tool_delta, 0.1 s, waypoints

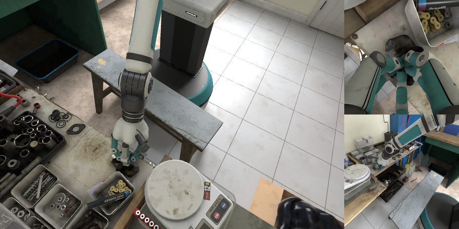R -83 601 221, -10 87 -48, -88 15 45, 3, tips 0 -7 142, 10 -5 144, 7 8 144, -6 9 144, -9 -5 144. Camera 1259, 7 83 55, 100 -9 0

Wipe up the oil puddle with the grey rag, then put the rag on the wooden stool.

R484505491499501502519t500519485i469512472m479474471r520473471l532513471
